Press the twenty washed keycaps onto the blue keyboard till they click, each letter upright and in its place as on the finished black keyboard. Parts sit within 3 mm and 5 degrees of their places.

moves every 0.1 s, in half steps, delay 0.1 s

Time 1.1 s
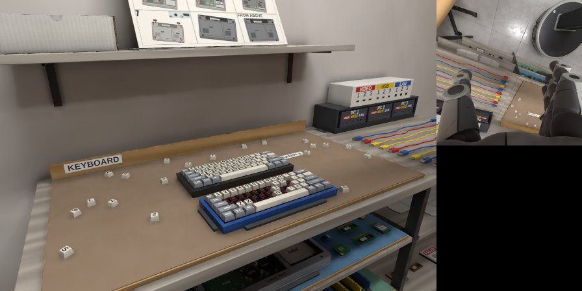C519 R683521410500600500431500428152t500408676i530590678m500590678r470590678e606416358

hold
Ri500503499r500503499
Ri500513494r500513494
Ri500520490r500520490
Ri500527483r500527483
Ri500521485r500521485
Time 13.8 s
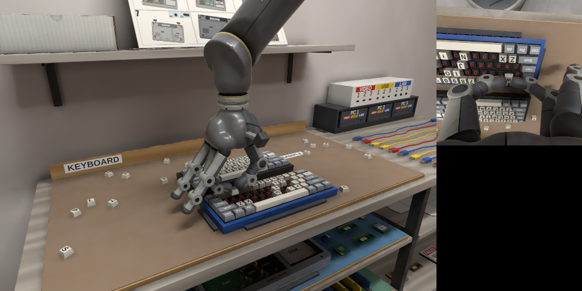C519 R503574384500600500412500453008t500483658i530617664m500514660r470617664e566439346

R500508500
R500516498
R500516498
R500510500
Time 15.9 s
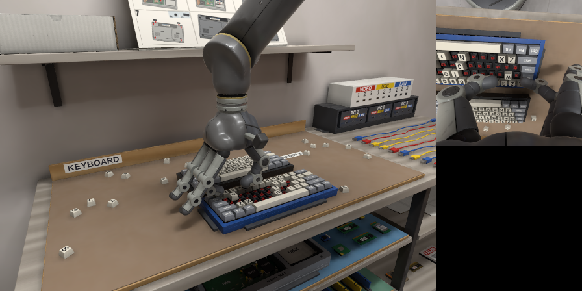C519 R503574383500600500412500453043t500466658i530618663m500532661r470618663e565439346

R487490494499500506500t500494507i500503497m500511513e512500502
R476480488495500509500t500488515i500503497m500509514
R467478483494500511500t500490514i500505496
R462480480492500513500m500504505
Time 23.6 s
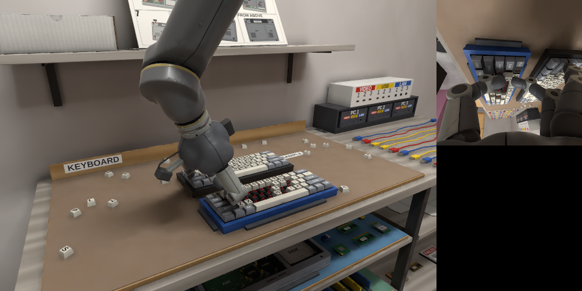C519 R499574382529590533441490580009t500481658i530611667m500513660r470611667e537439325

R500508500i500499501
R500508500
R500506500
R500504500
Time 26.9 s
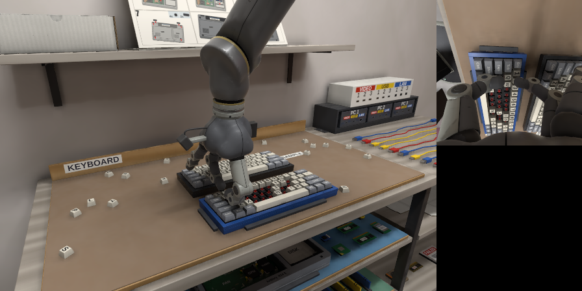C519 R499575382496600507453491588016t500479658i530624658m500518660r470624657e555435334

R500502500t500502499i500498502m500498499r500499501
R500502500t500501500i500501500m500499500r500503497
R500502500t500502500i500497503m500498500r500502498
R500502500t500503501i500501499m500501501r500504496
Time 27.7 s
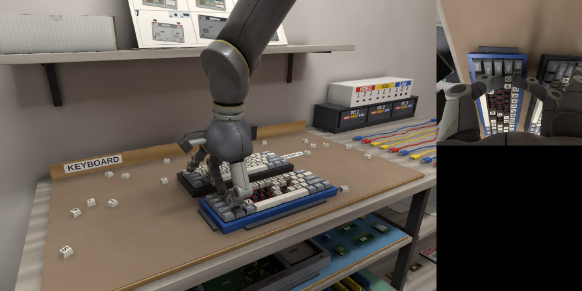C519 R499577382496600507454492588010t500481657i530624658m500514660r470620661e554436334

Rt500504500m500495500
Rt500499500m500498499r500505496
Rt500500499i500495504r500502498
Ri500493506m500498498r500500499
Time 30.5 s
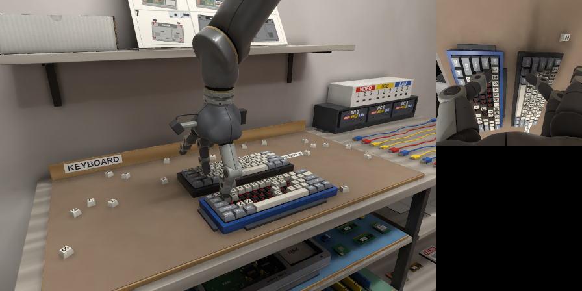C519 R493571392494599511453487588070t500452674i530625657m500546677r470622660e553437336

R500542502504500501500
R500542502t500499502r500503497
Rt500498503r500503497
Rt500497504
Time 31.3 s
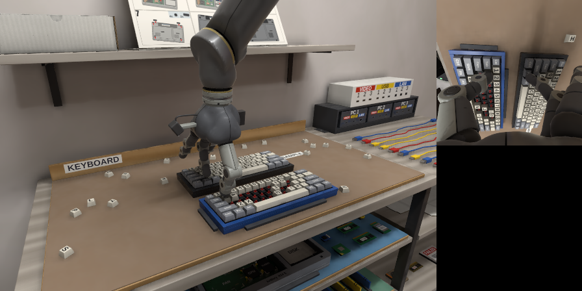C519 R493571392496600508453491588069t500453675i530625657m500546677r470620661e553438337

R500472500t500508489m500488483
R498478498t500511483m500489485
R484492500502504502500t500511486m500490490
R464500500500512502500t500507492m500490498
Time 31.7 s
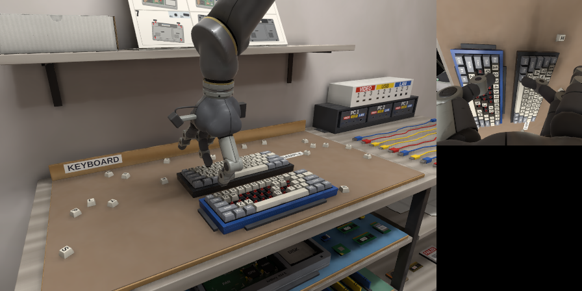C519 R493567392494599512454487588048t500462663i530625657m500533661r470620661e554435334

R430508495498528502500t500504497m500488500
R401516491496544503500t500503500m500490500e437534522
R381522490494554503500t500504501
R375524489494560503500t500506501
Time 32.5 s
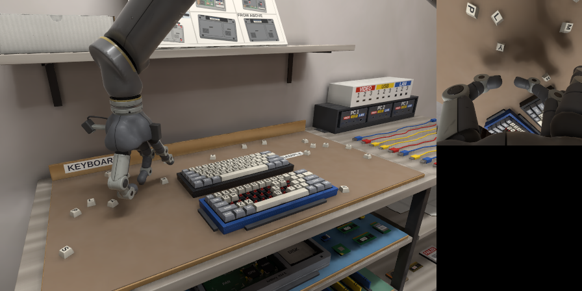C519 R447575388498600507525494597021t500475658i530625657m500519660r470620661e524455339

R441514495498524502500t500500499i500497502m500497499r500503497
R465510497500510502500t500503500i500500499m500499500r500505495
R486504500t500502499i500499501m500498499r500504496
R496500501500500502500t500503500i500502498m500501500r500506495
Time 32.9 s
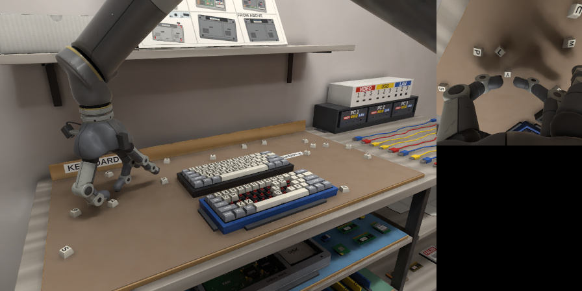C519 R435578387499600507540494591017t500477658i530623658m500518660r470619662e513466338

Rr500505496
Rt500501500i500501499r500505496
R500502500r500503497
R500508500
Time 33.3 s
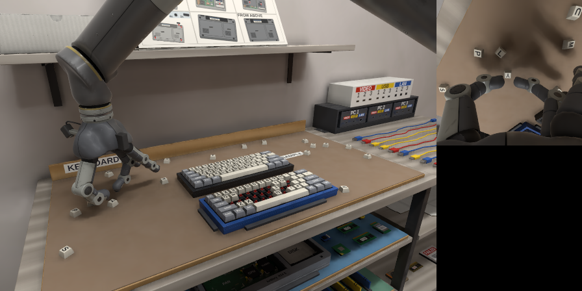C519 R435578387498600506540495591017t500479658i530624657m500519660r470623658e513465338

R502516502
R502520502r500504497
R500518500t500504500m500496500r500503497
R500512500t500505500
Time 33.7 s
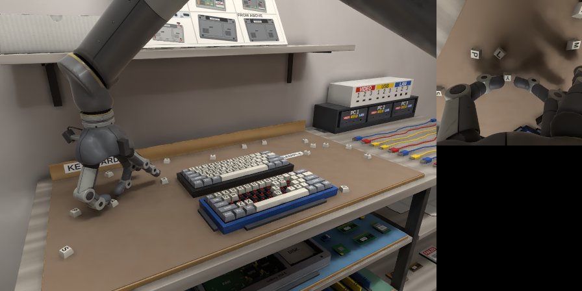C519 R435582387498600506540495591015t500479658i530625657m500518660r470624658e513467339

R500506500m500495500
Rt500504500m500495500
Rt500503500m500495500
Rt500500499i500498502m500498499r500498502
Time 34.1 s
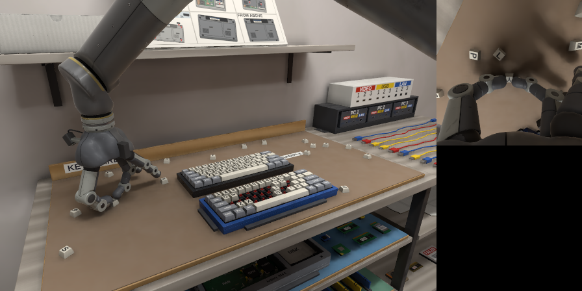C519 R435582387498600506540495591008t500483658i530625657m500514661r470625657e512467339

R502500500i500496504m500498498r500494505
R508490499500498500500i500494505r500493506
R520474501500492500500t500502499i500492506m500496499r500492506
R545464503500472500500t500503499i500492506m500497499r500492506
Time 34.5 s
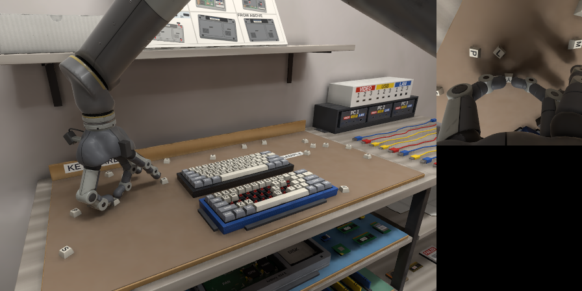C519 R438580387498600507538495593008t500482658i530618662m500514660r470618663e514464339

R572466505498450498500i500494505
R582472507497436496500i500495504r500496503
R584480507497430496500
R582486505497428496500r500498501
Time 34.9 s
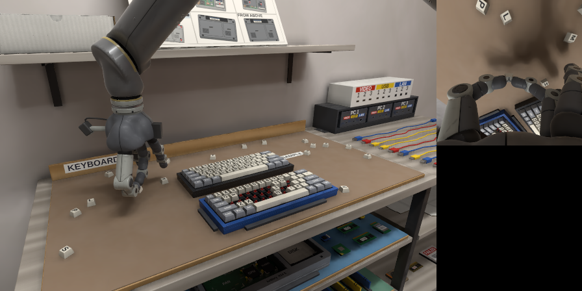C519 R455574388497600504492495600008t500483658i530612667m500514660r470612667e529453341

R582488505495426497500
R580492506496426499500e568474522
R580494506498428498500e568476520
R580494506498428500500
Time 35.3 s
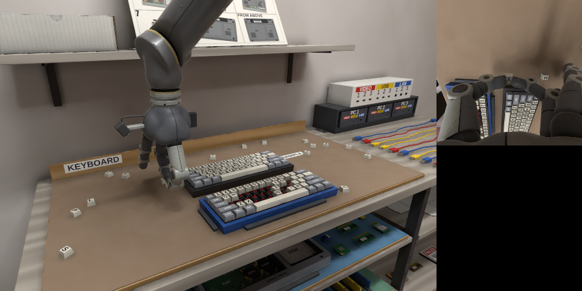C519 R473572390496600501439497579008t500483658i530611667m500514660r470610668e544446345

R578494504496428501500
R578496504498428500500
R578498506498426500500
R580500506498428500500
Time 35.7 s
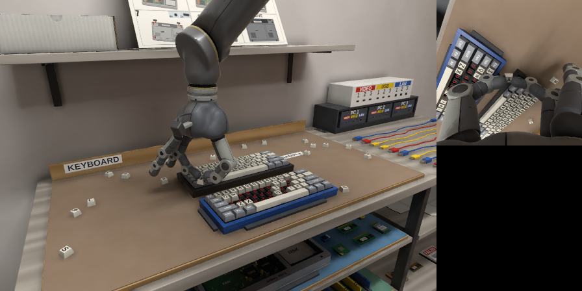C519 R488571390496600498408497540008t500483658i530611667m500514660r470610668e554442347

R582502505498428502500
R582504505499428504500
R580504506499430504500
R576506504498438502500
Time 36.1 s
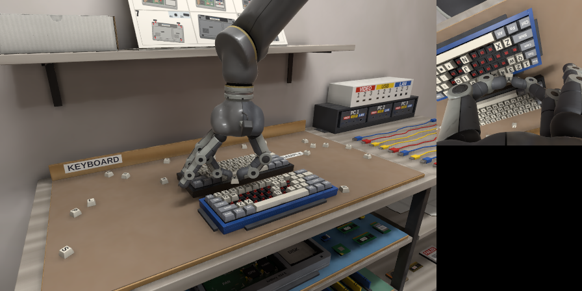C519 R509571392495600495403494478008t500483658i530611667m500514660r470610668e571439348

R565508504498450502500
R547512503498468502500
R531512501498486500500
R512508500
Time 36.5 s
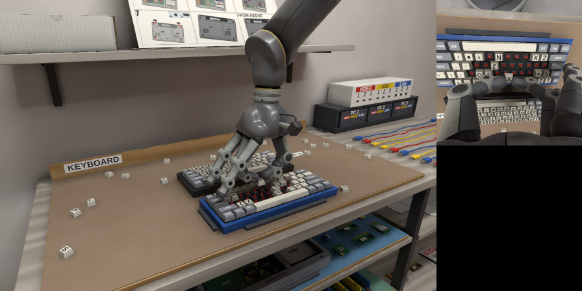C519 R520574392494600492412491453008t500483658i530611667m500514660r470610668e578439348

hold
R500500500
hold
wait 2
R500508500
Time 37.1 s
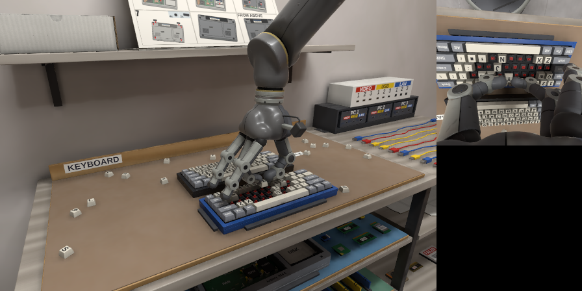C519 R520574392495600492412492454008t500483658i530611667m500514660r470610668e578439348

R500514500502498500500
R500514502
R500510500
R500506500
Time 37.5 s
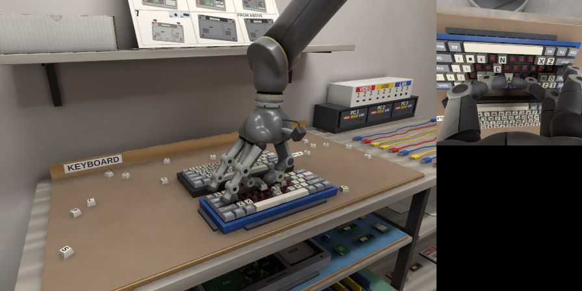C519 R520576393495600493412492453008t500483658i530611667m500514660r470610668e578440350

R500504500t500501499
Rt500500501m500499499
Rt500498501m500501500
Rt500497500m500502500
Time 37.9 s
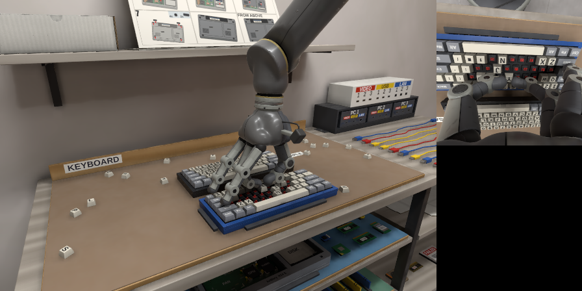C519 R520577393495600493412492453008t500483658i530611667m500514660r470610668e577440350

Rt500497500m500503500
Rm500502500
R500500500t500495501m500504500
R500496498t500485502i500506495m500512500r500506496
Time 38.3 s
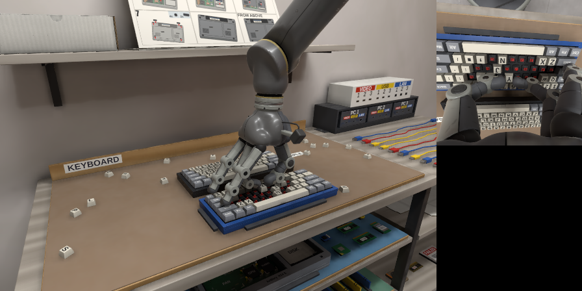C519 R520577393495600493412492453012t500481657i530611667m500517660r470610668e577440350

R500490498503500504500t500479502i500510493m500515500r500511492
R500486498505500505500t500479501i500510492m500511500r500511492
R500488498505502503500t500484501i500507494r500508494
R498494500t500499500i500504496
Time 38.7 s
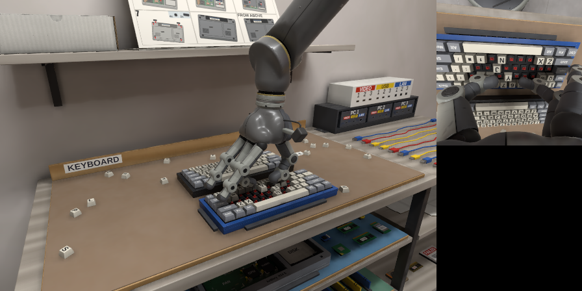C519 R520575392493600495412491453046t500461659i530621660m500530660r470621660e578438347

Rt500506499r500502498
Ri500502499
Rr500501499
R498498498t500499502m500506504r500503497
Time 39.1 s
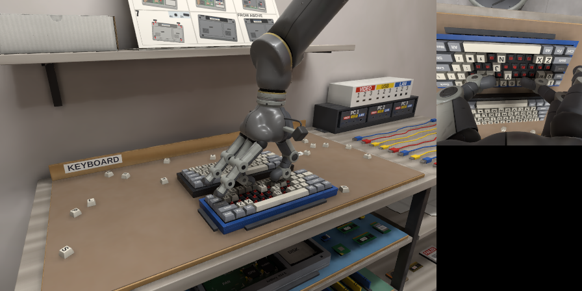C519 R520574392493600496412491453044t500464658i530625657m500531660r470622659e578438347

R487488492500500502500t500494510m500514517
R474480486499500504500t500488516m500513515
R467478481497500505500
R463482482497500505500r500504496
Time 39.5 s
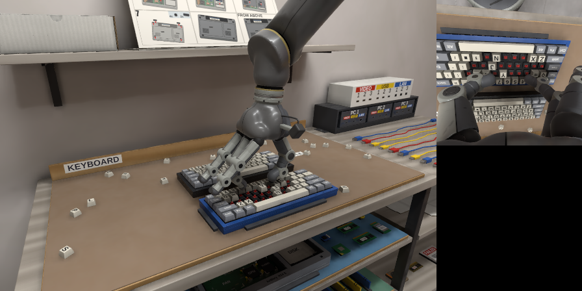C519 R516571390491599495412489453066t500456670i530625657m500545676r470622659e578437345

R469488485499498504500
R480494489e503502504
R489502494498500502500e505504507
R498512498
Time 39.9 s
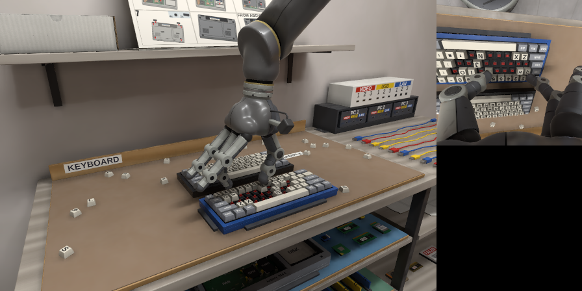C519 R510569387488599494413487453071t500452675i530625657m500546676r470622659e578437345

R500522500
R500530500
R500536500
R498540498t500497502
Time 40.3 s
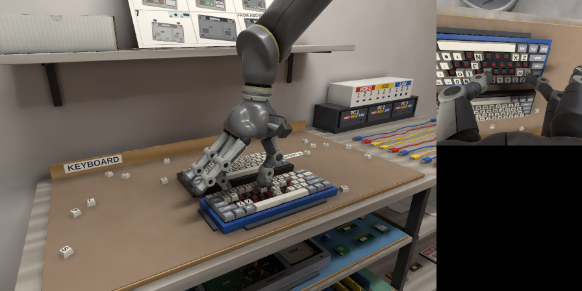C519 R510571387490599495412489453067t500455673i530625657m500546676r470622659e576438346

R498540498t500495503
hold
Rt500493504
Rt500492505
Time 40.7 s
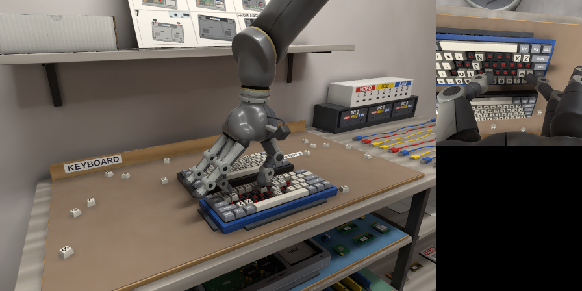C519 R510572387493600497412492453066t500457672i530625657m500546676r470622659e574437346

R496530499t500491505
R498502498t500490505
R498474498t500498498m500495494r500503498
R502470500t500507490m500488484
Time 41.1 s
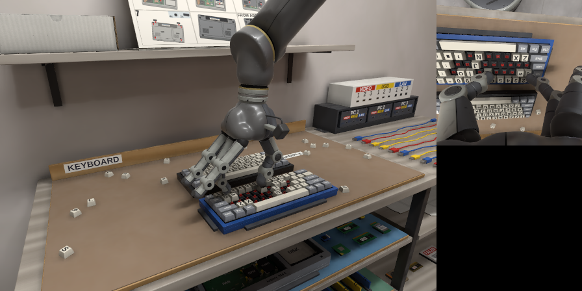C519 R510571387492600496412491453069t500453675i530625657m500546676r470622659e575437345

R500480500t500512483m500489485
R485494494498502502500t500512486m500490491
R465500485498508500500t500508491m500490497
R435504470500518498500t500505496m500487499
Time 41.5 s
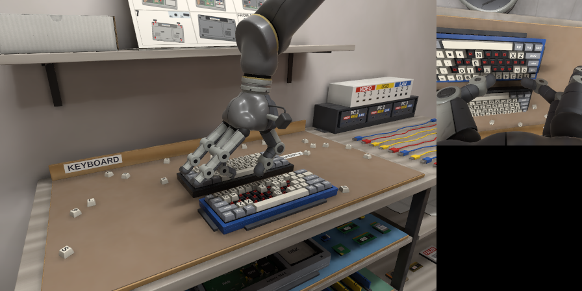C519 R509567386488599494412487454046t500463662i530625657m500532661r470624657e577436343

R408508458499530494500t500503499m500494500
R395512450499536494500t500503501m500495500
R392514446499540494500t500505502m500497500
R390514446499542494500t500506501
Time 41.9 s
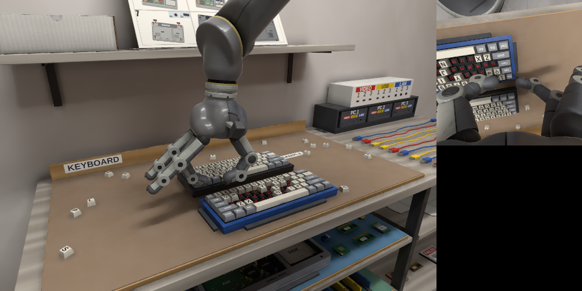C519 R487569376491599495403490477029t500469657i530625657m500521660r470625657e560439344

R386516445501544494500t500505500
R382516444501546494500t500505500
R380516442501546494500t500504500
R380518444501546494500t500499500e404546485
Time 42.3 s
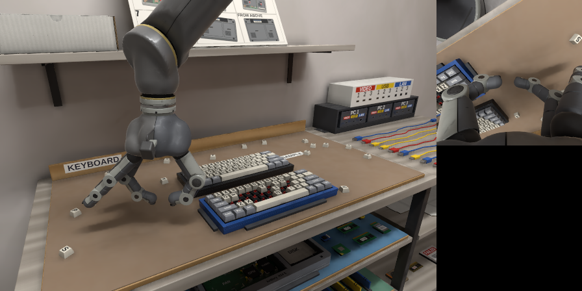C519 R461572364496600497401496512021t500475658i530625657m500519660r470625657e538447341

R382518444503544495500t500501499i500498502m500497499r500497503e408550480
R395518450504538497500t500500499i500500499m500500501r500501500
R410516455502530498500t500502499i500499501m500498499r500498502
R435512470502520500500t500501500i500501499m500501500r500501499
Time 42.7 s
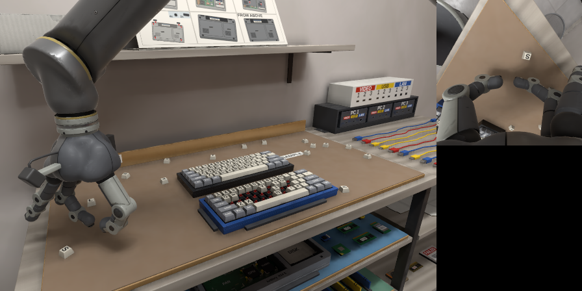C519 R437576351500600499409501543019t500476657i530622659m500518660r470625657e518458336

R461508484502508502500t500501500m500499499r500500499
R483502493500502502500t500502501i500503497m500501501r500503497
R496500499
Ri500503497
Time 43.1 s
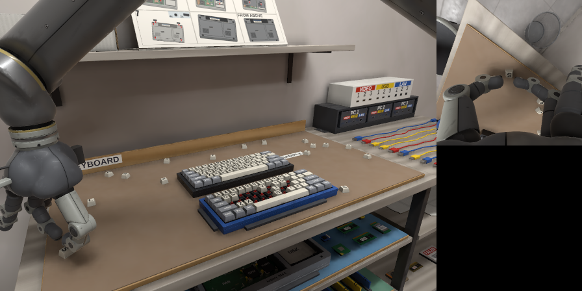C519 R429578348501600500413501549018t500478658i530622659m500518660r470621660e514462334

Rt500501500r500505496
Ri500504496
R500506502r500502498
R500514502500502500500
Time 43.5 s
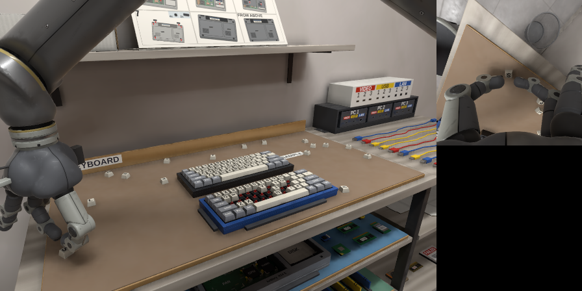C519 R429578348500600500413500549017t500479658i530622659m500519660r470625657e514462334

R500518500
R500518500t500502500i500503497m500498500
R500514500t500505500m500495500
R500508500i500503497m500495500
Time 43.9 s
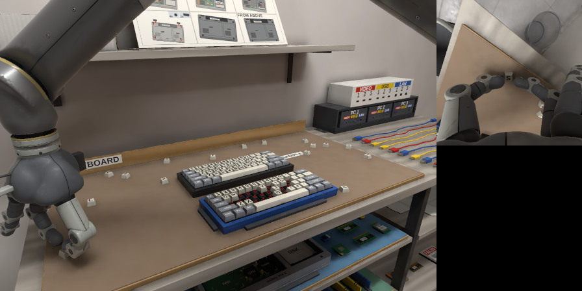C519 R429582348500600500413501549015t500479658i530622660m500518660r470625657e513463335

Rt500504500i500503497m500495500
R500500500t500504500m500495500
Rt500499499m500498499
Rt500500498i500501499m500497497r500495504
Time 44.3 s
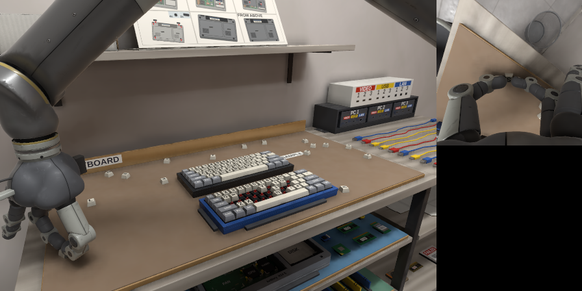C519 R429582348500600500413500549008t500483659i530621661m500514661r470625657e513463335

R509496503i500499501r500493506
R520484509500498500500t500503499i500498501m500496498r500493506
R546474519500486502500i500499501m500497499r500492506
R578474532500474500500i500499501
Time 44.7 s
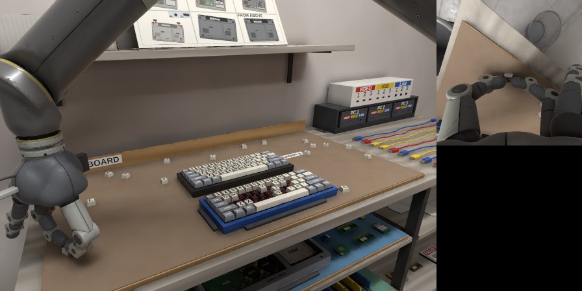C519 R431581349500600500413500549008t500482658i530619662m500513660r470619662e515462335

R602474541500464500500i500496503m500496499r500495504
R612478545500458500500i500498501r500496503
R617482547500454498500
R619486548500452498500i500498502r500499501
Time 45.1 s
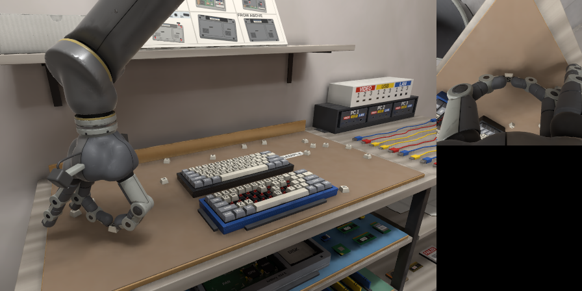C519 R455575359499600501402499520008t500483658i530615665m500514661r470612667e536447340

R619488548500452498500i500495504r500499500
R617490549500452498500i500496502e583472513
R617494549498454498500i500502499e581476512
R617496549498454498500e573478503
